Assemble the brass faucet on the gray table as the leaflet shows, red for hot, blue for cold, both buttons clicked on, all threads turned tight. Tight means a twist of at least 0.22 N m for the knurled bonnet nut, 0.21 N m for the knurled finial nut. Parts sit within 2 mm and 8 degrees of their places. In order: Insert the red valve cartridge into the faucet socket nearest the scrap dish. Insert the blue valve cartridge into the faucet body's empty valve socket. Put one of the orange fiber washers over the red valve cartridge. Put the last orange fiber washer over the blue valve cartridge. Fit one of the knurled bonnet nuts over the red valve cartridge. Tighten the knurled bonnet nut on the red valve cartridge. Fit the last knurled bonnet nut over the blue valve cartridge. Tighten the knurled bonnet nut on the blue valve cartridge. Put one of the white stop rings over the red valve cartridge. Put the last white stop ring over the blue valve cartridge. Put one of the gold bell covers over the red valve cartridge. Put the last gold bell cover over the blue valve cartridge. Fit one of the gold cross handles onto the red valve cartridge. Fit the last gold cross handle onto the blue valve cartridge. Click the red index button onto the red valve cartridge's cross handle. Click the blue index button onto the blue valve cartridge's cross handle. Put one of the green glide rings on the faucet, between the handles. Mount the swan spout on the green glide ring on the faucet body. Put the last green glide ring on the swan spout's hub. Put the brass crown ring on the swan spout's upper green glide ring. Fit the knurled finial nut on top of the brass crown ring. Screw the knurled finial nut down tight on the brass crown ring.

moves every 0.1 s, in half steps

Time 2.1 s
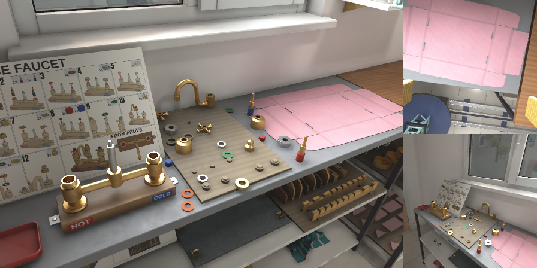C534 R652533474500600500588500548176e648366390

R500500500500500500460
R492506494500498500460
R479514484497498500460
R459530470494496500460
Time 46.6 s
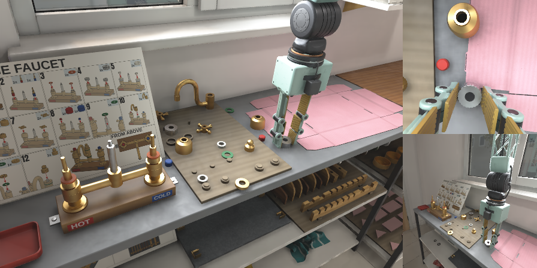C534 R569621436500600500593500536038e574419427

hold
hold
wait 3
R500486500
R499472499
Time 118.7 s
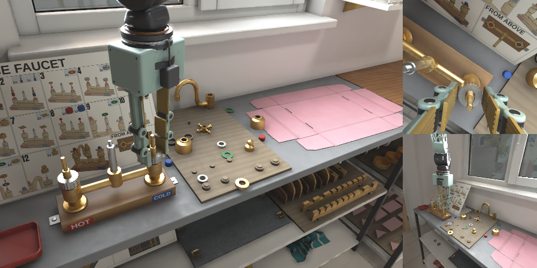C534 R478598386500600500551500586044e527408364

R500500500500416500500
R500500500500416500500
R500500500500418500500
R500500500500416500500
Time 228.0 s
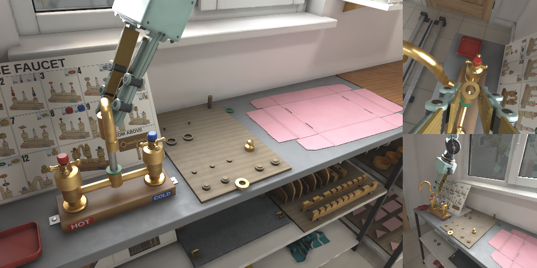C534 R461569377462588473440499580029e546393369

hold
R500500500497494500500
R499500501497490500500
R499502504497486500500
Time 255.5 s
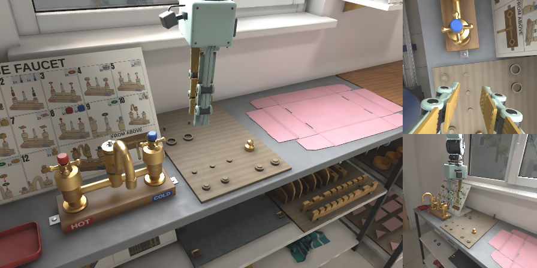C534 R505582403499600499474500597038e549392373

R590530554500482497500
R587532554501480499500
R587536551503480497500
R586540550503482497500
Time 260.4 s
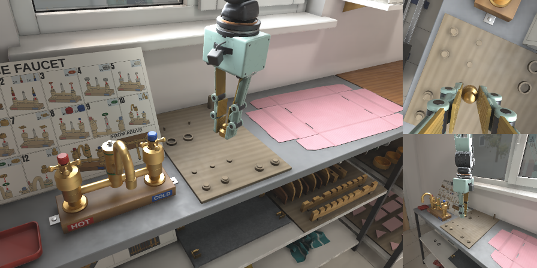C534 R518597412499600502428498570026e548400386

R415446449497464500500
R415448449497466500500
R413448449496466501500
R414448447496466501500
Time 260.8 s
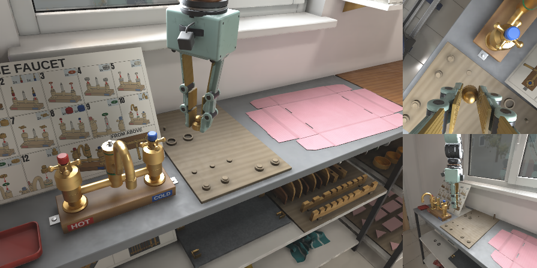C534 R500585401500600502413499549026e545395372

R411450447496464501500
R411452447497466500500
R410454446499466501500
R410458446499466501500
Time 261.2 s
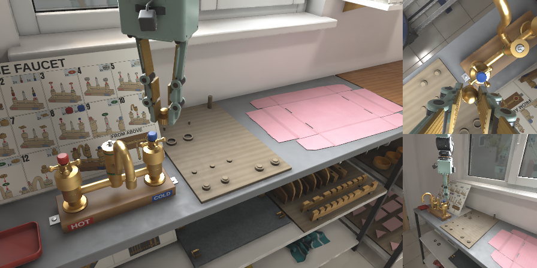C534 R482575389501600501403501525026e541393360

R410462446497470503500
R411470447499474504500
R422486456499480504500
R439502464499486504500
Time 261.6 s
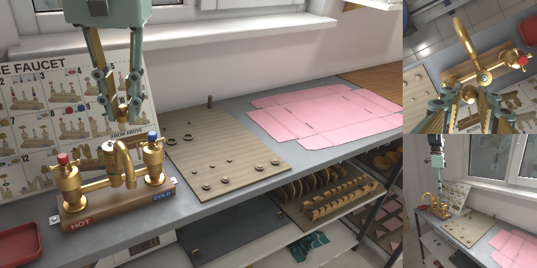C534 R464569378501600501400501506026e535394351

R462520479497492503500
R480532489
R493534499
R500528500
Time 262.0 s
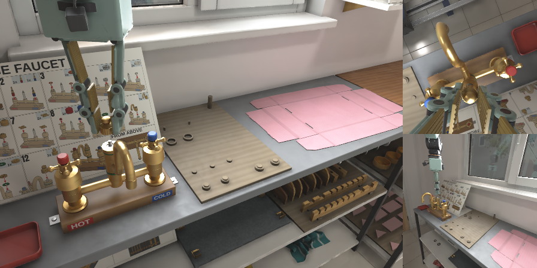C534 R458574375501600500400501502026e530399350

R503516500
hold
hold
hold
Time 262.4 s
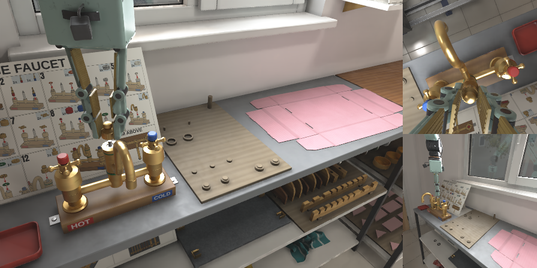C534 R458576375500600500400500502026e529400351

R500508500
R500518500
R500520500
R500516500
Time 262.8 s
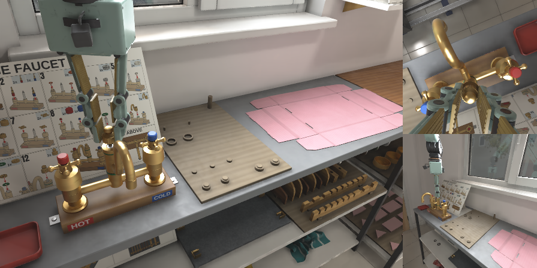C534 R458579375500600500400500502026e528402351

R500512500
R500512500
R500508500
hold
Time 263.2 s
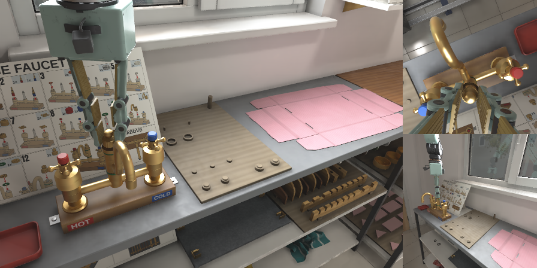C534 R458581375500600500400500502026e527403351

hold
R500504500500518500500
R500504500500540500500
R500504500500562500500
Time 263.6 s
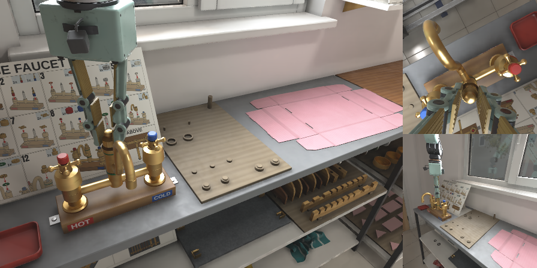C534 R458581375500600500401500516026e527403351

R500504500500578500500
R500504500500584500500
R500504500500584500500
R500504500500586500500
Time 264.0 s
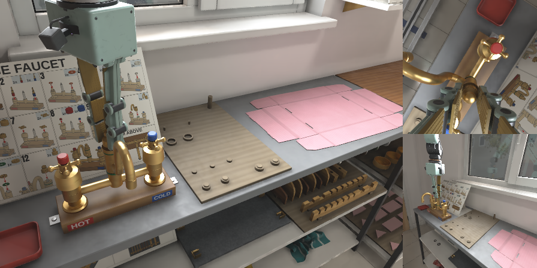C534 R458581375500600500426500568026e527403351

R500504500500586500500
R500504500500586500500
R500504500500586500500
R500504500500584500500
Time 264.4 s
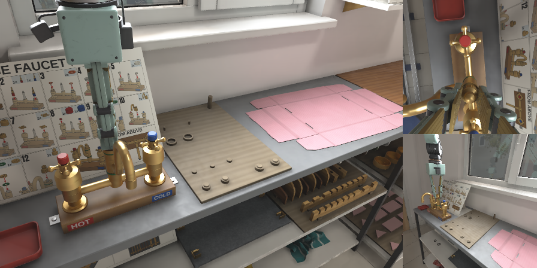C534 R458581375500600500480500598026e527403351

R500504500500584500500
R500504500500586500500
R500504500500586500500
R500502500500586500500
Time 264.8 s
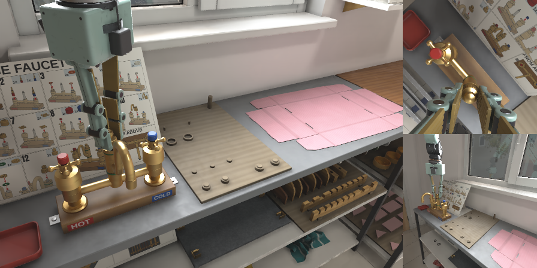C534 R458581375500600500541500591026e527403351

R500502500500584500500
R500502500500584500500
R500502500500586500500
R500502500500586500500
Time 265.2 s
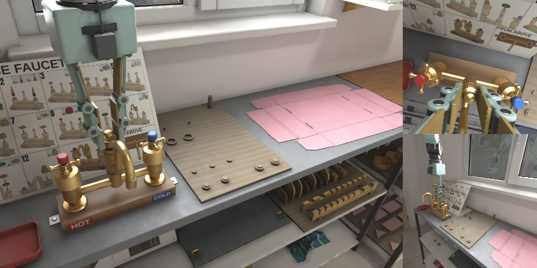C534 R458581375500600500587500550026e527403351

R500502500500584500500
R500502500500584500500
R500502500500584500500
R500502500500584500500
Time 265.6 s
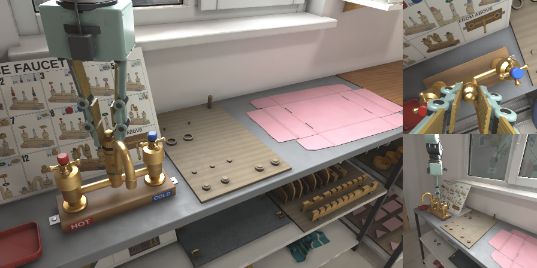C534 R458581375500600500600500490026e527403351

R500502500500584500500
R500502500500584500500
R500502500500584500500
R500502500500584500500
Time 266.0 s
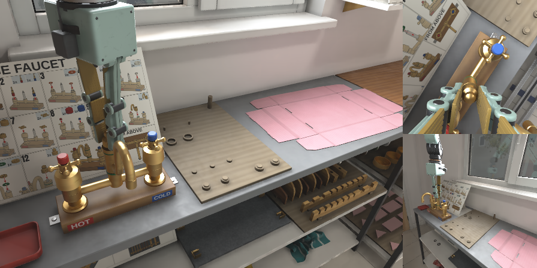C534 R458581375500600500575500434026e527403351

R500502500500584500500
R500502500500584500500
R500502500500584500500
R500502500500578500500
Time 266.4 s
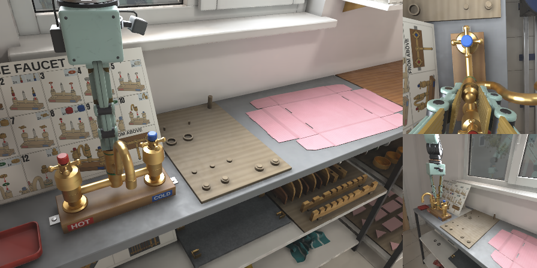C534 R458581375500600500523500403026e527403351

R500502500500562500500
R500502500500542500500
R500502500500520500500
hold
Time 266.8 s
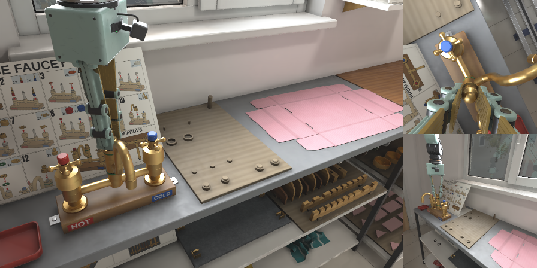C534 R458581375500600500489500401026e527403351

hold
R500502500500504500510
R500502500500504500506
R500502500500486500500
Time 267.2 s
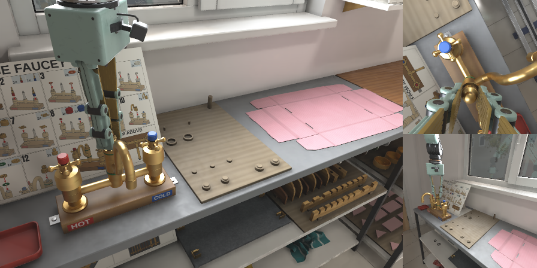C534 R458581375500600500487500401032e527403351

R500502500500462500500
R500500500500438500500
R500500500500422500500
R500498500500416500500
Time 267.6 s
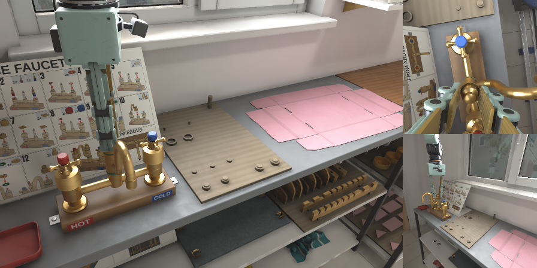C534 R458581375500600500527500404032e527403352

R500498500500416500500
R500500500500416500500
R500500500500416500500
R500500500500416500500
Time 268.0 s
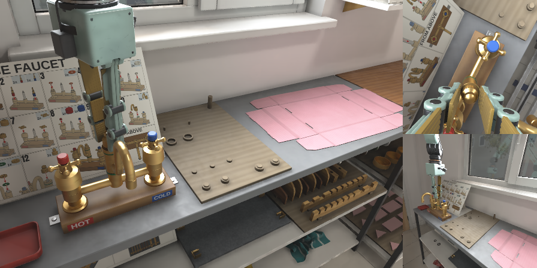C534 R458581375500600500578500438032e527403351

R500500500500416500500
R500500500500416500500
R500500500500416500500
R500500500500416500500
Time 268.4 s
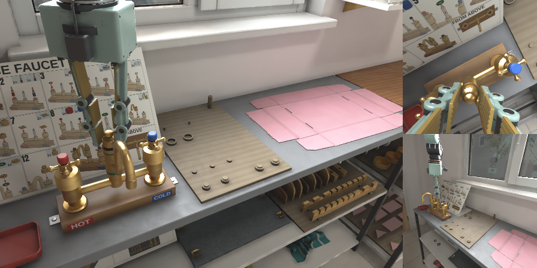C534 R458581375500600500600500495032e527403351

R500500500500416500500
R500500500500418500500
R500498500500418500500
R500500500500416500500
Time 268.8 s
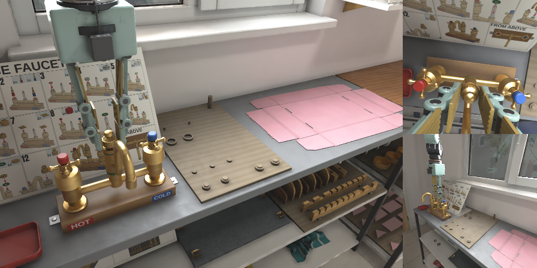C534 R458581375500600500584500554032e527403351

R500500500500416500500
R500500500500416500500
R500500500500416500500
R500500500500416500500
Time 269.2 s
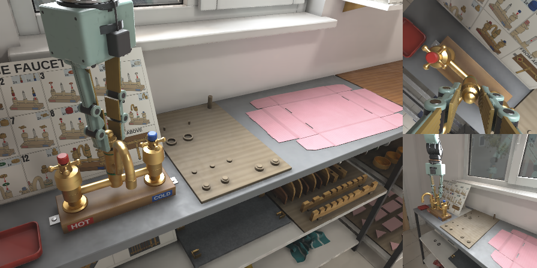C534 R458581375500600500537500593032e527403351

R500500500500416500500
R500500500500418500500
R500500500500418500500
R500500500500416500500
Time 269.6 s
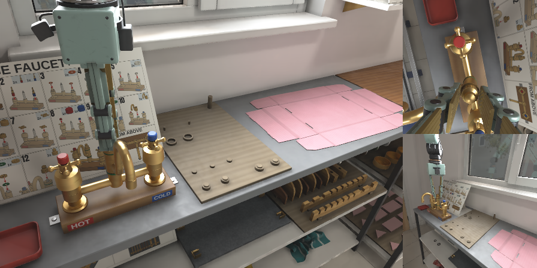C534 R458581375500600500476500597032e527403351

R500500500500416500500
R500500500500416500500
R500500500500418500500
R500500500500418500500
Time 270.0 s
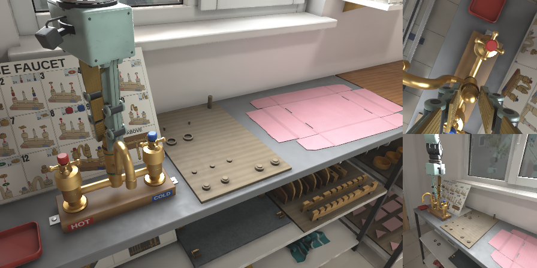C534 R458581375500600500424500565032e527403351

R500498500500416500500
R500498500500416500500
R500500500500416500500
R500500500500416500500
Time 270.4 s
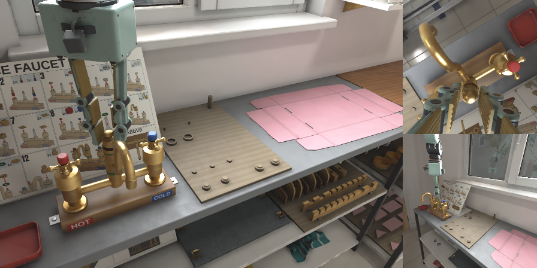C534 R458581375500600500400500509032e527403351

R500500500500416500500
R500500500500416500500
R500500500500418500500
R500500500500420500500
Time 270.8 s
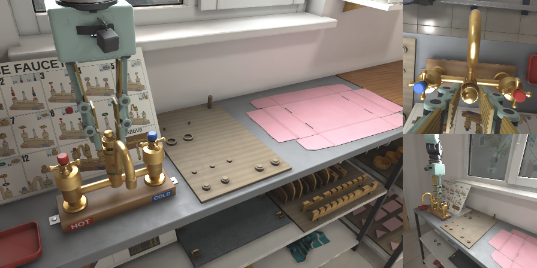C534 R458581375500600500414500449032e527403351

R500500500500432500500
R500500500500448500486
R500500500500470500500
hold
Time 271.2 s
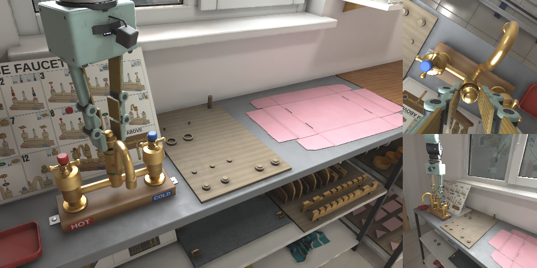C534 R458581375500600500440500420030e527403351

R500500500500516500500
R500500500500540500500
R500500500500562500500
R500500500500576500500
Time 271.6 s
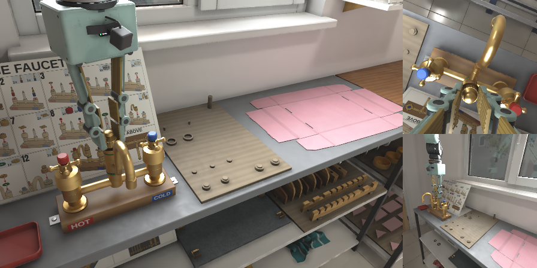C534 R458581375500600500422500438026e527403351

R500500500500582500500
R500500500500584500500
R500500500500584500500
R500500500500584500500
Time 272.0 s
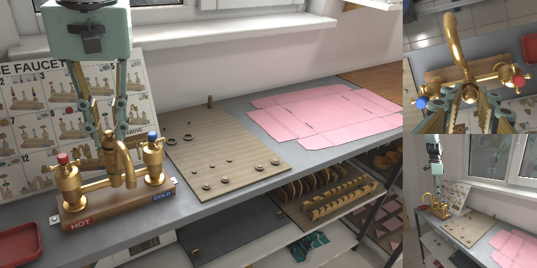C534 R458581375500600500400500494026e527403351

R500500500500584500500
R500500500500584500500
R500500500500582500500
R500500500500582500500
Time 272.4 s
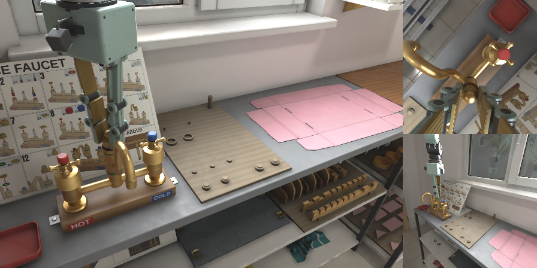C534 R458581375500600500415500553026e527403351

R500500500500584500500
R500500500500584500500
R500500500500584500500
R500500500500582500500
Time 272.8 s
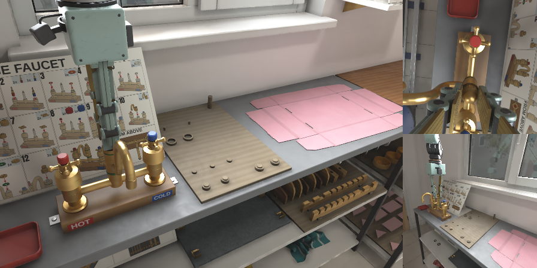C534 R458581375500600500462500592026e527403351

R500500500500582500500
R500500500500584500500
R500500500500584500500
R501500499500584500500
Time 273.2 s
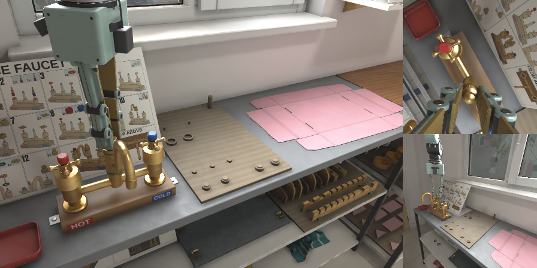C534 R458581375500600500522500598026e527403351

R501500499500584500500
R501500499500582500500
R500500500499582499500
R500500500499584499500
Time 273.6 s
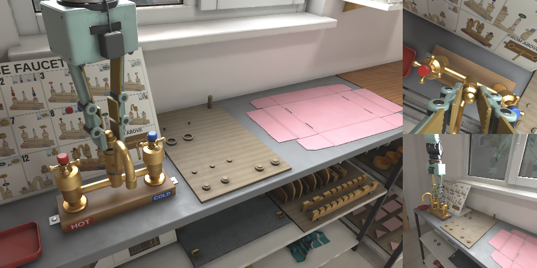C534 R458581375500600500574500567026e527403351

R501500499500584500500
R501500499501584501500
R501500499500584500500
R500500500497582500500
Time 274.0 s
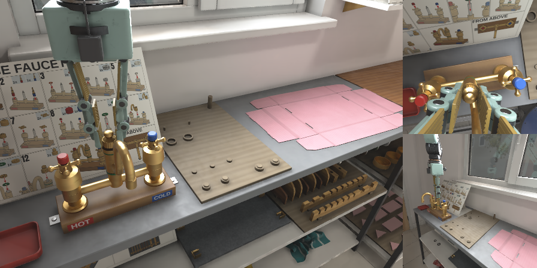C534 R458581375500600501599500511026e527403351

R500500500497582500500
R500500500500584500500
R500500500501584499500
R500500500500584500500
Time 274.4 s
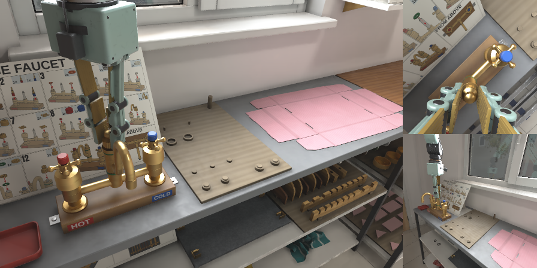C534 R458581375500600500588500452026e527403351

R499500499500584500500
R500500500499582501500
R500500500500582500500
R500500500500584500500
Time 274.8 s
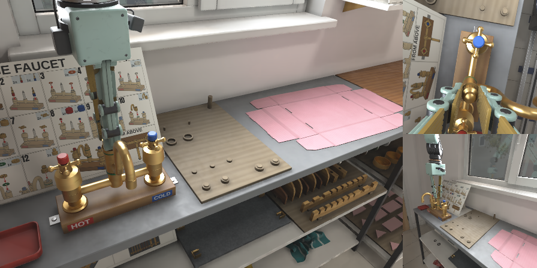C534 R458581375500600500544500410026e527403351

R500500500500582500500
R500500500500570500500
R500500500500554500500
R500500500500530500500
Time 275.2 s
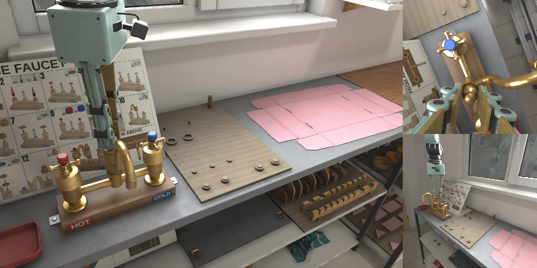C534 R458581375500600500494500400026e527403351

hold
R500500500500502500500
hold
hold
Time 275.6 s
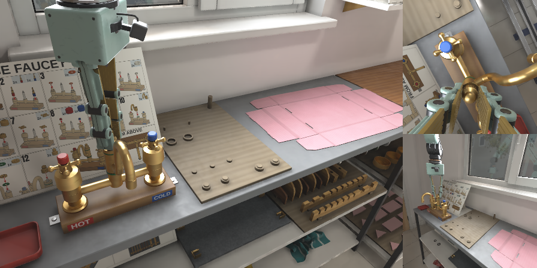C534 R458581375500600500489500401026e527403351

R500500500500504500510
R500500500500504500506
R500500500500486500500
R500500500500462500500
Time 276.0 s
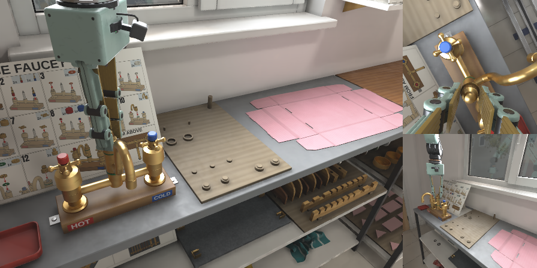C534 R458581375500600500491500400032e527403351

R500500500500438500500
R500500500500424500500
R500500500500418500500
R500500500500416500500
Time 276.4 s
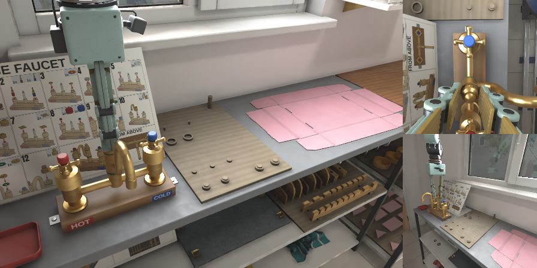C534 R458581375500600500542500409032e527403351

R500500500500416500500
R500500500500416500500
R500500500500416500500
R500500500500416500500
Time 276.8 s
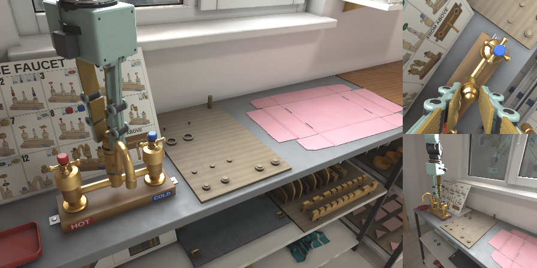C534 R458581375500600500587500450032e527403351

R500500500500416500500
R500500500500416500500
R500500500500416500500
R500500500500416500500
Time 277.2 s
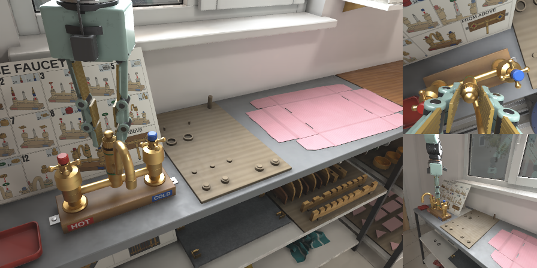C534 R458581375500600500599500510032e527403351

R500500500499416499500
R500500500499418499500
R500500500500418500500
R500500500500416500500
